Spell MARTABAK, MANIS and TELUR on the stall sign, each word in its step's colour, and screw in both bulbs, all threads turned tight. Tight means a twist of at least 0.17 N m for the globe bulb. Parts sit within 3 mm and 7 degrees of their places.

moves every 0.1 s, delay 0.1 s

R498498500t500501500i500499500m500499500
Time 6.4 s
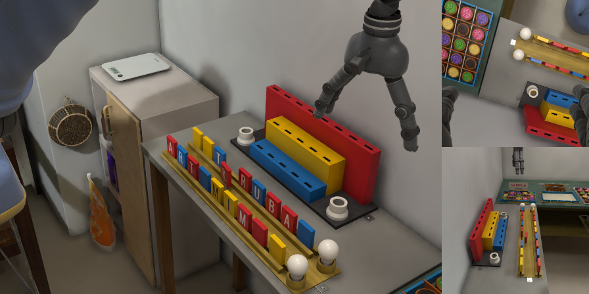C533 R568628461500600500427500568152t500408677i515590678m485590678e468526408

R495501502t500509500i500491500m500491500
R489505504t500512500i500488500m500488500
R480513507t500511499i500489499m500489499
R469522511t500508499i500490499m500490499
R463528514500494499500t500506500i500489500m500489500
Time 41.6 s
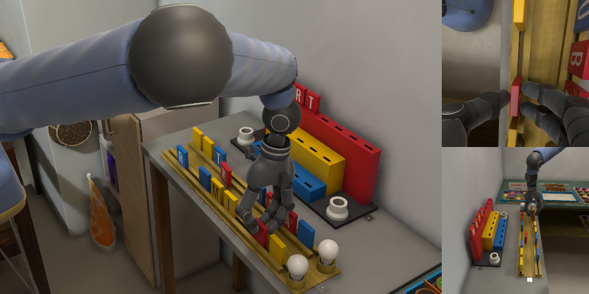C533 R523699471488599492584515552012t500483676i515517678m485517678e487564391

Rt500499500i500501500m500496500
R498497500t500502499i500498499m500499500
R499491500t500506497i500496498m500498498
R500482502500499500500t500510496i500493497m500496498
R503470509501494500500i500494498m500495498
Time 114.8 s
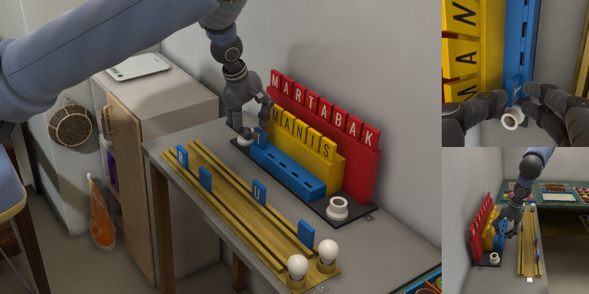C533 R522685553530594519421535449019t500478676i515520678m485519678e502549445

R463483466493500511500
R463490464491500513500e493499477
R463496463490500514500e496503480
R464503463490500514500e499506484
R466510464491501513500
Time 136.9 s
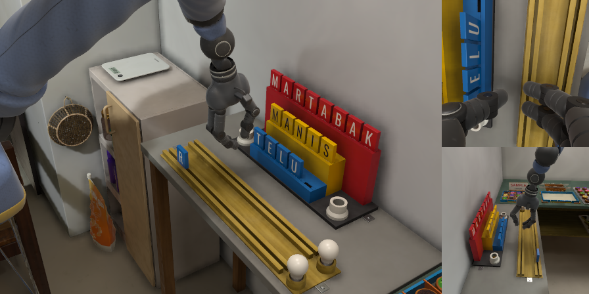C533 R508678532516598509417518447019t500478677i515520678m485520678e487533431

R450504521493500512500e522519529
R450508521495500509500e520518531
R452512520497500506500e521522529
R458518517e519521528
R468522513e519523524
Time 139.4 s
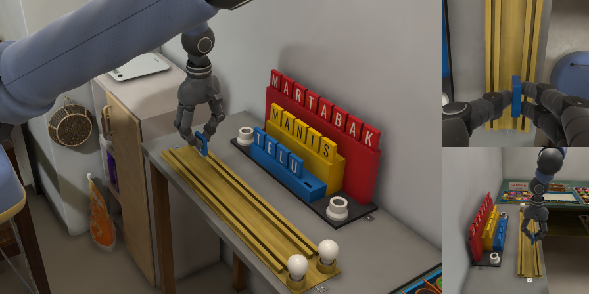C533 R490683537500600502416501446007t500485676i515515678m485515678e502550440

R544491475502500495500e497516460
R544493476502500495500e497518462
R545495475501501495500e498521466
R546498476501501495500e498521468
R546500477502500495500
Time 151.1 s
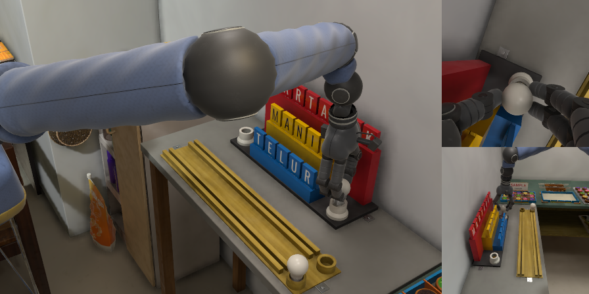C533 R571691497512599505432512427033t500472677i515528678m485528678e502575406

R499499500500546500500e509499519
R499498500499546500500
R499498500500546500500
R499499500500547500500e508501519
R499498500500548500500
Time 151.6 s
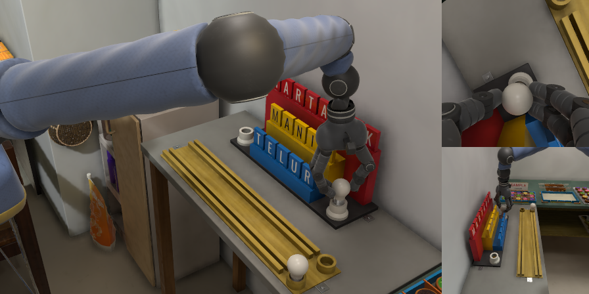C533 R571691497512599494401512506033t500472677i515528678m485528678e505573414

R499498500500548500500t500510497i500492498m500493498e508504517
R498499500500541500500t500504499i500496499m500497499e506498518
R498499500500531500500t500499500i500501500m500501500e502488520
R498498500500519500500t500498500i500502500m500502500
R499498500t500498500i500503500m500503500e501496508
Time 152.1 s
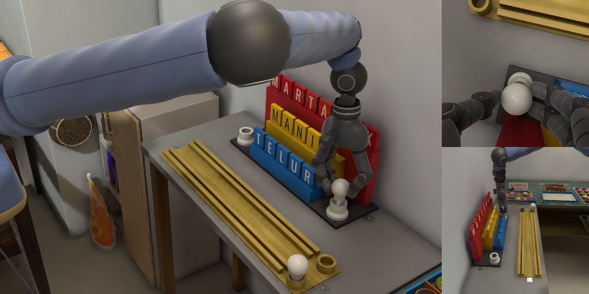C533 R571691497503599487436512576035t500470677i515528678m485528678e507570423

R499499500500501500500t500497500i500504500m500504500
Rt500495500i500505500m500504500
Rt500496500i500503500
R499498500500499500500
R498498500500491500500e498492505
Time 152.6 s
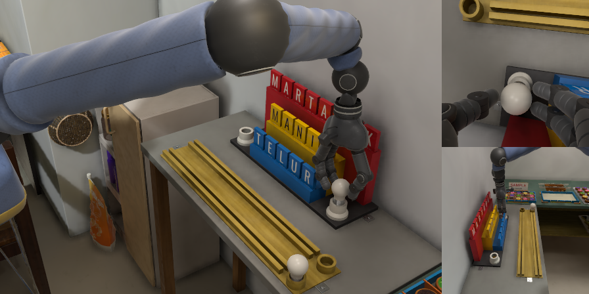C533 R571692497503599487441512580046t500465677i515534678m485533678e507569425

R498497499500480501500e494483506
R498495500500466500500e492480504
R498497500500455500500e492485497
R498497500501451500500
R498499499501451500500
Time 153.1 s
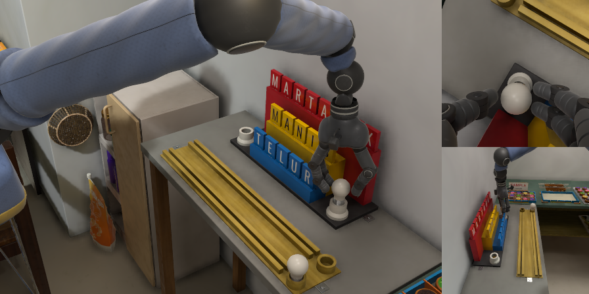C533 R571691497508599489410512542047t500464677i515534678m485534678e503560426

R499499499501452499500
R499498501500453499500
R498497501500454499500
R498498500500454500500
R498498499500454500500
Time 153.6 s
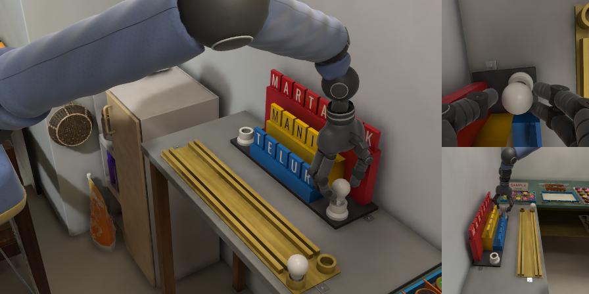C533 R571691497513599500412512454047t500464677i515534678m485534678e499556419

R499498499500453500500
R498498500501453500500
R498499500501453500500
R499498499500453499500
R499498499500452499500
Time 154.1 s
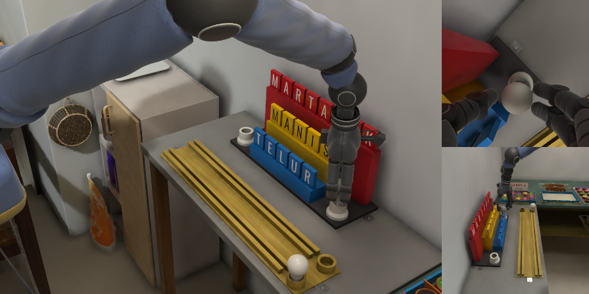C533 R571691497508599510482511402047t500464677i515534678m485534678e495551417

R498499500500452500500
R499499500500454500500t500506500i500495500m500496500
R499498500500463500500
R499498499500475500500t500506500i500495500m500496500
R499498499500488500500t500506500i500495500m500496501
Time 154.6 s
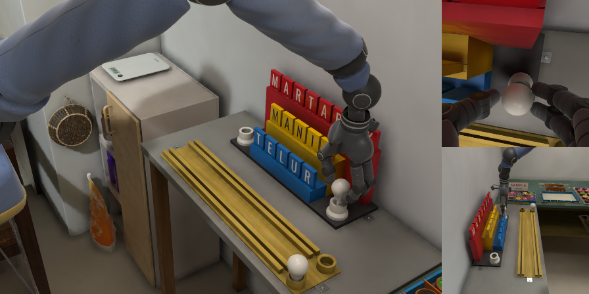C533 R571691497498599512562511423040t500469677i515531678m485531678e494544428

R498498500501500500500t500501500i500500499m500496501
R498499500501513500500m500495500
R499499500500525500500t500505499i500496499m500498499
R499498500500537500500t500510497i500492499m500495498
R498498501500545500500t500514495i500489498m500493497
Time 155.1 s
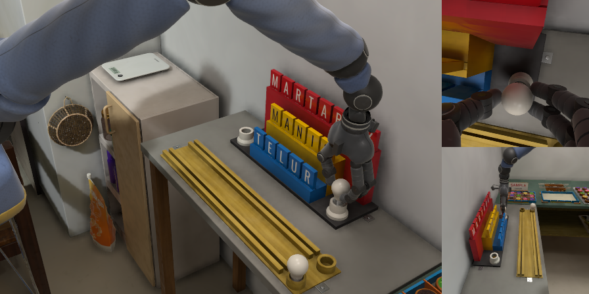C533 R571691497499599513555512417036t500470677i515529678m485528679e494545426

R498498501500548500500m500492497
R499497500500549500500t500513496e506519485
R499497500500548500500
R499497500500547500500
R499497501500546500500e510519498
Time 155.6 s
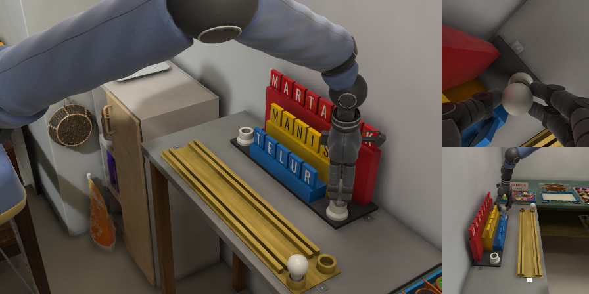C533 R571692497509599510469512406033t500472677i515528678m485528678e496553416

R499496501500546500500
R499496500500547500500
R498497500499547500500e510509513
R498497500500546501500
R498496499500547501500
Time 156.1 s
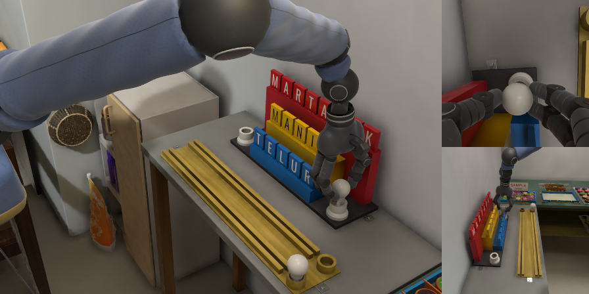C533 R571692497513599498407512466033t500472677i515528678m485528678e500559418

R498496499500548500500
R498497500500549500500
R498497500500550501500t500512496
R498497499500544501500t500506498i500496499m500496499
R498497500499534500500t500499500i500501500m500501500
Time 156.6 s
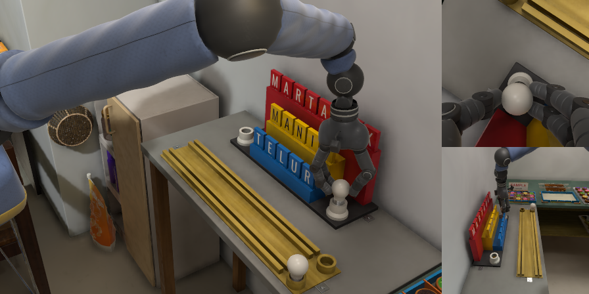C533 R571692496506599489417511555033t500472677i515528678m485528678e504563425

R498497500499521500500t500498500i500502500m500502500e504501511
R498497500500508500500t500497500i500503500m500503500
Rt500497500i500504500m500504500
Rt500495500i500504500m500505500
Rm500503500
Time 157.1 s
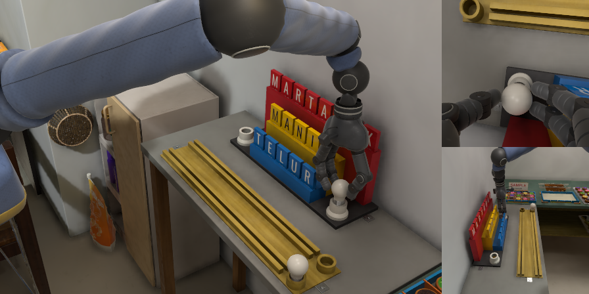C533 R571691496502599487441512580041t500468677i515532678m485531678e505563428

hold
R498498500500497500500
R498498500500488500500
R498497500500476500500
R498497500501463500500
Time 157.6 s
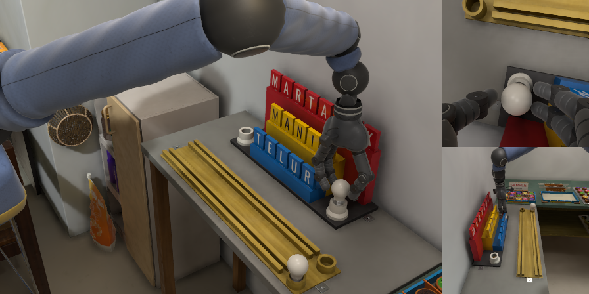C533 R571692496503599487435512575047t500464677i515534678m485534678e505562428

R498498501501453500500e493488495
R498498500500451499500
R498497500500451499500
R498498500500451500500
R499498500501452500500
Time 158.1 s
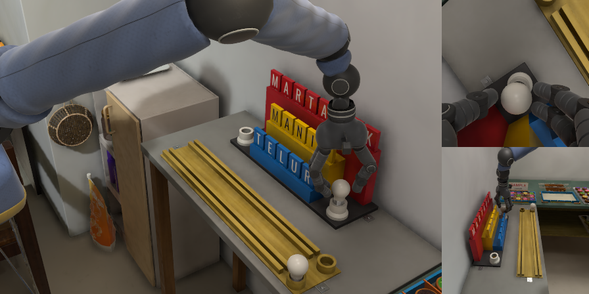C533 R571691497511599494401511500047t500464677i515534678m485534678e501556424

R498498500501452499500
R498499499500453499500
R498498500500454500500
R498498500500454500500
R499498499500453499500
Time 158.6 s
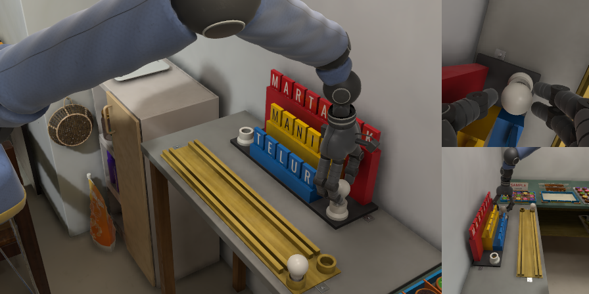C533 R571692497512599505440511421047t500464677i515534678m485534678e496552419

R498499499501453500500
R498498500500452500500
R499498499500452500500
R499498500500452500500t500502500i500498500m500499500
R499499500500458500500t500506500i500494500m500495500
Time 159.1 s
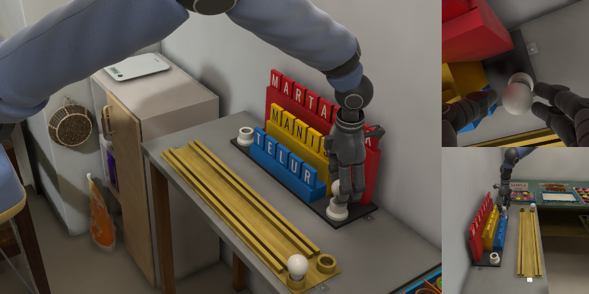C533 R571692497503599512526511404047t500464677i515534678m485534678e494545424

R499498499500467500500
R498498499501479500500t500506500i500494500m500495500
Rt500506500i500494500m500495500
R499499500500506500500t500506500i500499500m500495500
R499499500500518500500t500504499i500496499m500498500
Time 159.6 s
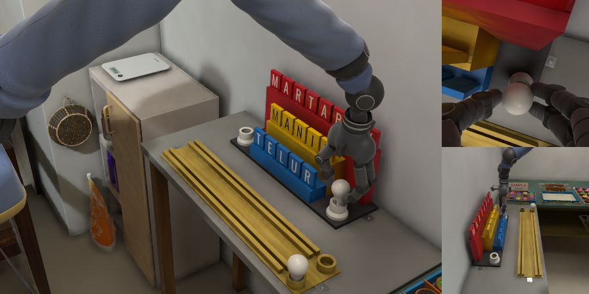C533 R571692496496599513571512430035t500471677i515529679m485529678e494540433

R498499500500530500500t500508497i500493497m500495498
R498499500500542500500t500512495i500489496m500492497
R498498500500548500500t500513495m500492497
R499498501500549500500t500512496
R499497501499548500500i500491498
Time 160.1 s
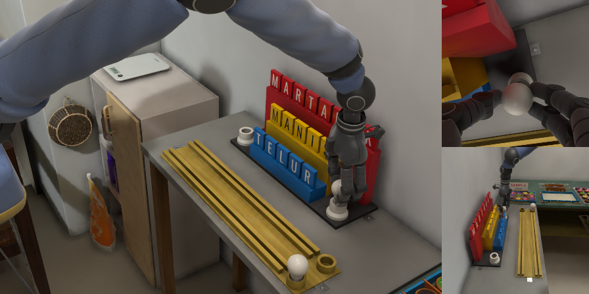C533 R571692497504599513515512402033t500472677i515528678m485527678e494546422

R499497501499548500500
R499497501500548500500
R499497500500548500500
R499497500500548500500e511518502
R499497500500548500500
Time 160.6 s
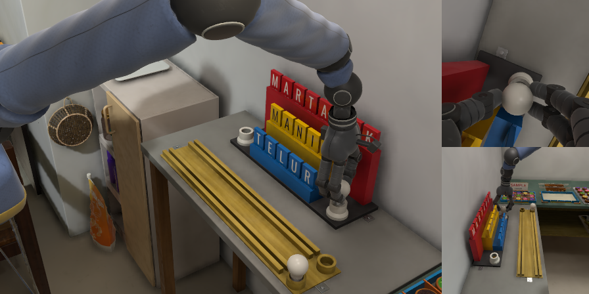C533 R571692497512599504430512429033t500472676i515528678m485527678e497553419

R499497500500548500500
R498497500499548500500
R498497500499548501500
R498497500500549501500
R498497499500550500500e511514512
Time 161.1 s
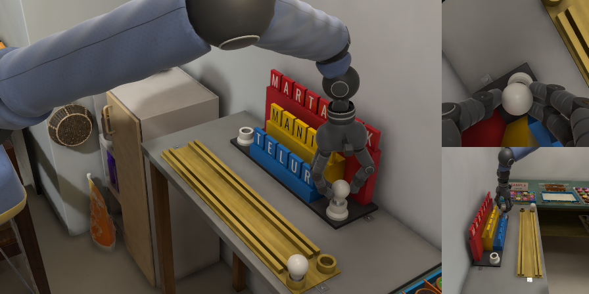C533 R571692497511599492402511513033t500472676i515528678m485527678e502558424

R498497499500545500500t500507498i500495499m500496499
R498497499500535501500t500501500i500499500m500499500
R498497500500523501500t500499500i500501500m500501500
R498497500500510500500t500497500i500502500m500502500
Rt500497500i500504500m500504500
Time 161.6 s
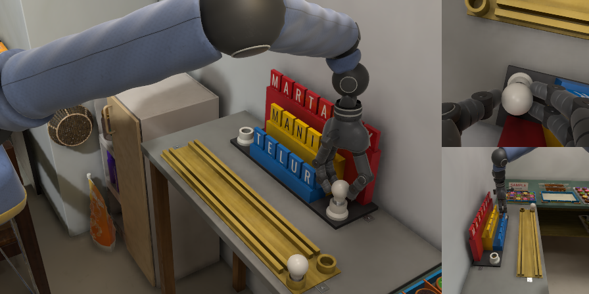C533 R571692496502599487436511576036t500470677i515529679m485528678e505563428

Rt500495500i500505500m500505500
Rm500505500
Rm500502500
hold
R498498500500493500500
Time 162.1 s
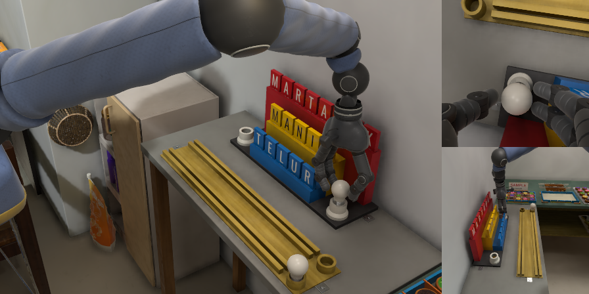C533 R571692496502599487438511577047t500465677i515534679m485534678e505563428

R498498500500483500500
R498497500500470500500
R498498500500458500500
R498498500500452499500
R498498500500451499500e492489492
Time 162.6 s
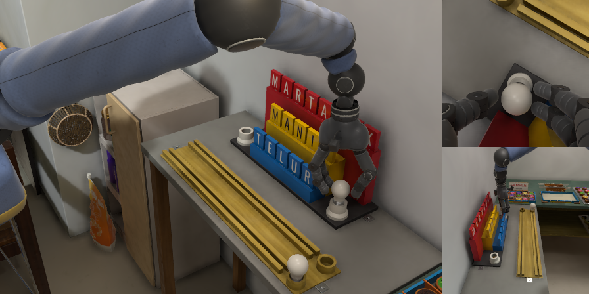C533 R571692497507599489410511543047t500465677i515535679m485534678e503559426

R498498500500452500500
R498498500500452500500
R498498500501452500500
R499498500501452499500
R499498499501452499500
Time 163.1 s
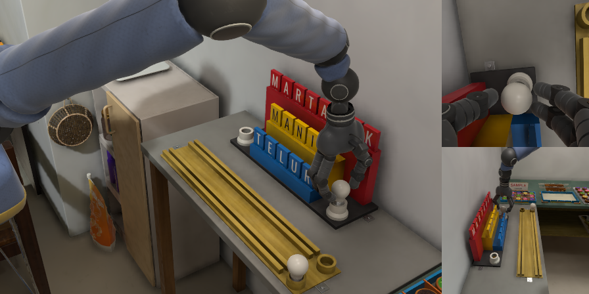C533 R571692497513599500412511453047t500465677i515535679m485534678e498554421

R498498499500452500500
R498498500500452500500
R498499500500452500500
R498499499500452500500
R499498499500452500500
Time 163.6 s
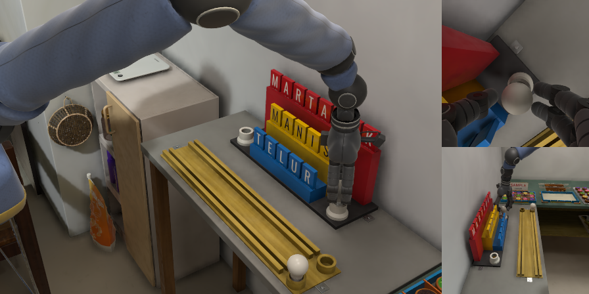C533 R571692497508599510485511402047t500465677i515535679m485534678e495548421

R499498500501451500500
R499498500501455500500t500506500i500494500m500495500
R499498499500465500500
R498498499500477500500t500506500i500494500m500495500
R498499500500490499500t500506500i500494500m500495500
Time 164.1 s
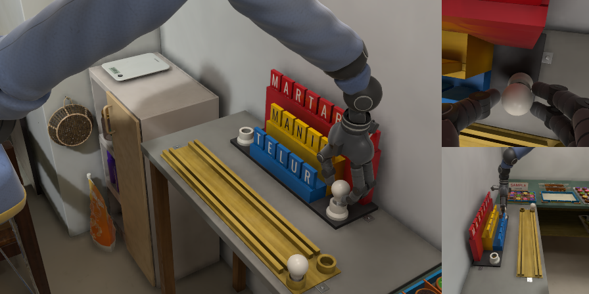C533 R571692497497599512564511424039t500469677i515531679m485531678e494541432

R499499500500503499500t500501500i500498499m500495500
R499498500500515500500t500504498i500496498m500497499
R498499500500528500500t500509497i500493498m500495498
R498498500500541500500t500514495i500490497m500492497
R498497500500547500500t500513496
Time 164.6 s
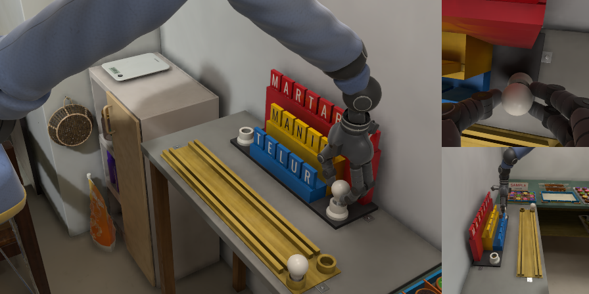C533 R571692497499599513552511416034t500471677i515528678m485528678e494542429

R498498500500548500500m500492498
R498497501500548500500
R498497501500548500500
R499497501500548500500
R499497501500548500500
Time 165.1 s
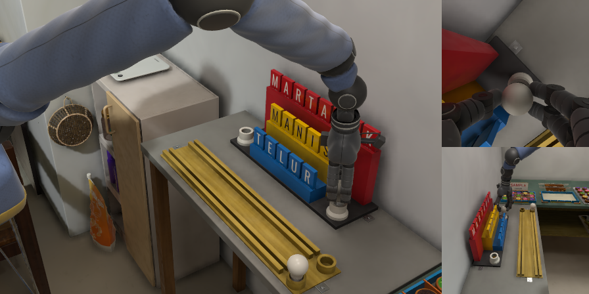C533 R571693497510599509464512407033t500472676i515528678m485528678e495550419

R498497500500548500500e511518501
R498497500499548500500e512519504
R499497500499548500500
R499497500500548500500
R498497500500548500500
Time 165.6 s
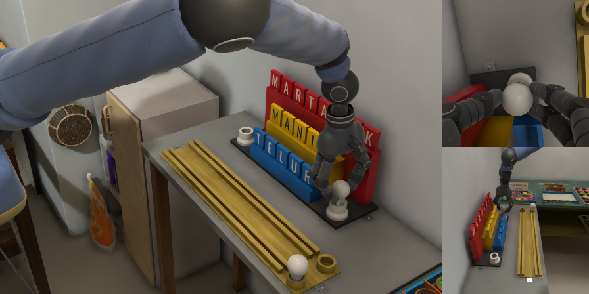C533 R571693497513599497404512473033t500472676i515528678m485528678e500557420

R498497500500549501500
R499497500500550501500
R498497500499547500500t500508498i500494499m500495499
R498497500499537500500t500502500i500498500m500499500
R498497500500525500500t500499500i500501500m500501500
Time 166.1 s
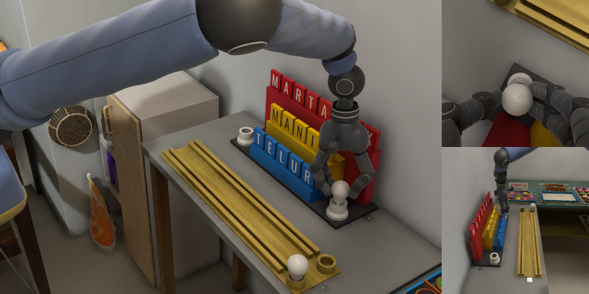C533 R571693496506599488421512561033t500472677i515528678m485528678e504561427

R498497500500513500500t500498500i500502500m500502500
Rt500497499i500504499m500503499
R499498500t500495500i500505500m500505500
Ri500504500m500504500
Rt500497500
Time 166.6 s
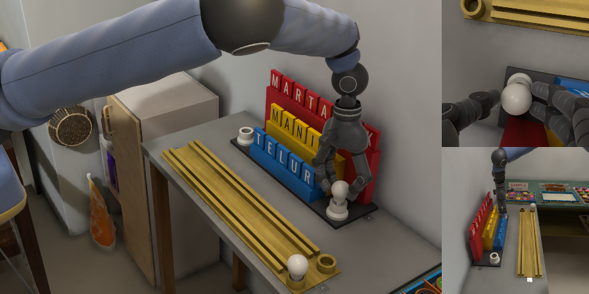C533 R571693497503599487438512578042t500467677i515532678m485531678e505562429

hold
R499498500500492500500
R498497500500481500500e500502497
R498497500501468500500
R498498500501457500500
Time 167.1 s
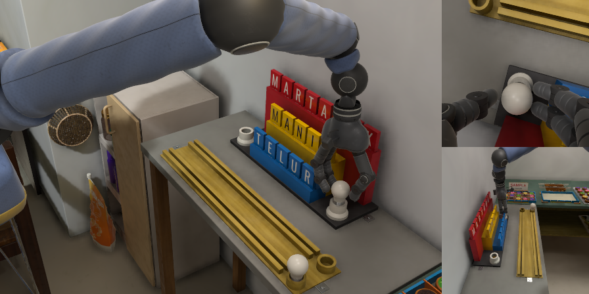C533 R571692497504599487428512568047t500464677i515534678m485534678e505562428

R498498500500452499500e493488495
R498498500500451499500
R498498500500452500500e492491492
R498499499500452500500
R498498500501452500500
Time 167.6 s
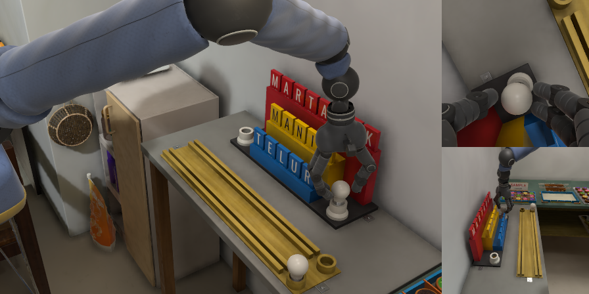C533 R571693497512599495402511487047t500464677i515534678m485534678e500556423

R498497500501452500500
R498498499500452499500
R498498500500452499500
R499498500500452500500
R498499499500452500500
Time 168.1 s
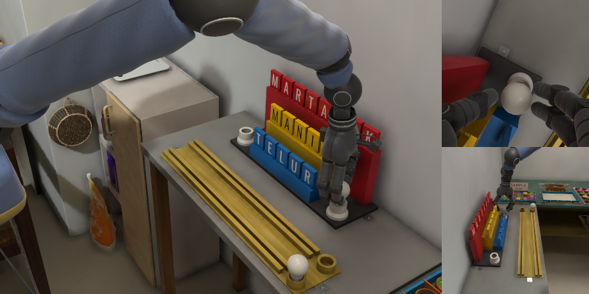C533 R571692497511599507452511413047t500464677i515534678m485534678e496551420

R498499499501453500500
R499498499501452500500
R499498499500450500500
R499498500500456500500t500505500i500495500m500495500
R499498500500466500500
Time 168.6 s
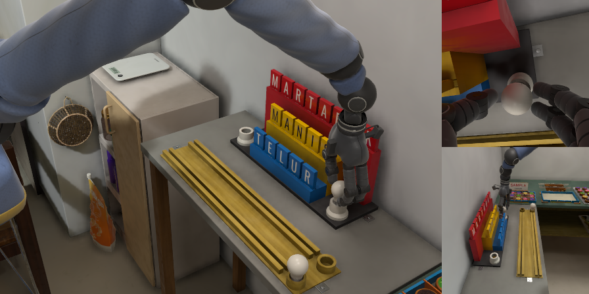C533 R571693497501599513542511410047t500464677i515534678m485534678e494544427

R498499500500479500500t500505500i500495500m500495500
R498499500500491500500t500505500i500495500m500495500
R499498499501504499500t500505500i500499500m500499500
R499498500501516499500t500501500i500499500
R498498500500529500500t500505498i500496498m500497499
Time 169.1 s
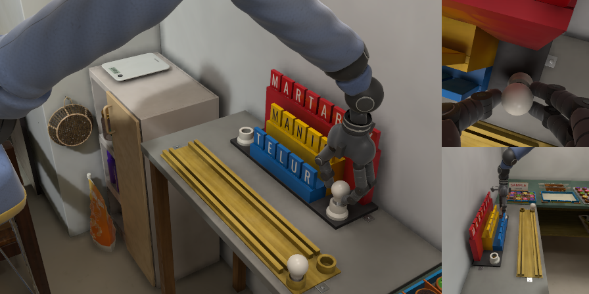C533 R571693496497599513568511428036t500470677i515529679m485528678e494541433

R498498501500541500500t500509497i500492498m500493498
R499498501500547500500t500512496i500490497m500491497
R499497500500548500500
R499497500500548500500m500491498
R499497501500547500500t500512496
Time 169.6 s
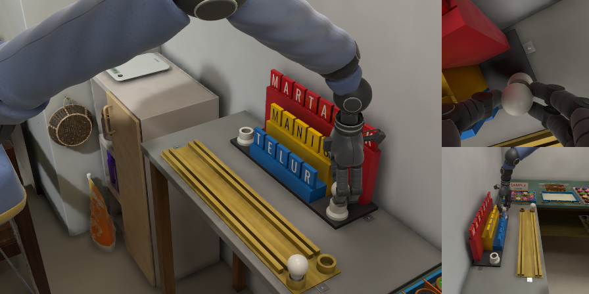C533 R571693497506599512500512401033t500472676i515528678m485527677e494548421

R499497501500547500500m500492498
R499497501500548500500
R499497500500548500500e511516503
R499496500499547500500e513519504
R499496500500547501500e512515509
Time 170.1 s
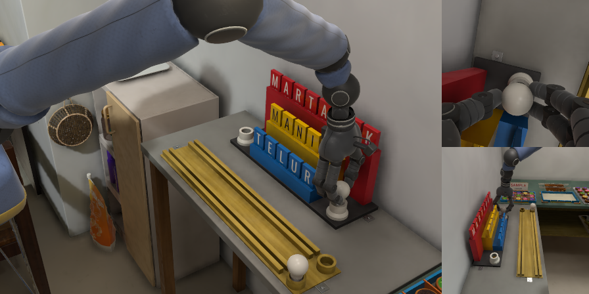C533 R571693497513599503421512440033t500472676i515528678m485527678e498555419

R499496500500548500500e510509514
R498496500499548500500
R498497500499548500500
R499497499500548500500
R498496499500545501500t500507498i500494499m500495499
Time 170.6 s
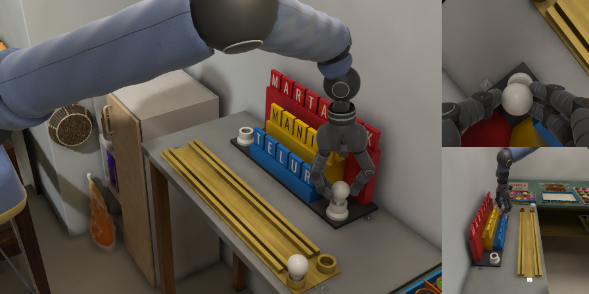C533 R571693497510599491405512527033t500472676i515528678m485527678e503560425

R498497499500536501500t500501500i500499500m500499500
R498497500500524500500t500499500i500501500m500501500
R498497500500511500500t500498500i500502500m500502500
Rt500497500i500504500m500503500
Rt500495500i500505500m500505500
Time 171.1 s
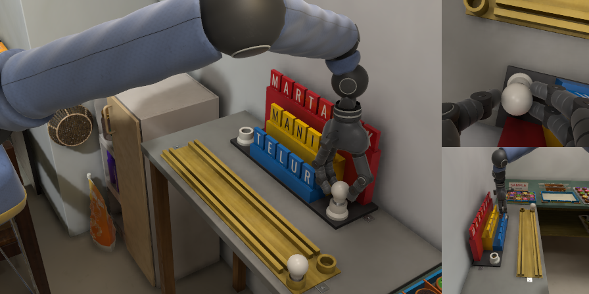C533 R571693496503599487435511575037t500470677i515529678m485529678e505563428

hold
hold
R499498500500490500500
R498497500500477499500
R498497500500465499500e497497493
